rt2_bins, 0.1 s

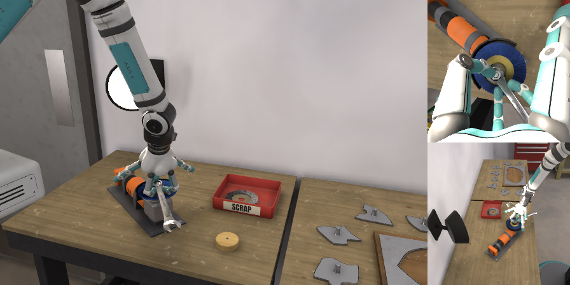R 513 -85 989, 22 27 -94, -61 -71 -35, 33, tips 0 -23 132, 111 -36 131, 15 20 134, -16 20 134, -112 -37 129. Base. Camera -171 -683 1480, 80 48 -37, 51 -86 0

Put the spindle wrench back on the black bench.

0 128 127 129 123 134 128 205 128 128 128 128 128 128 128 128 128 128 128 128 128 128 128 128 128 128
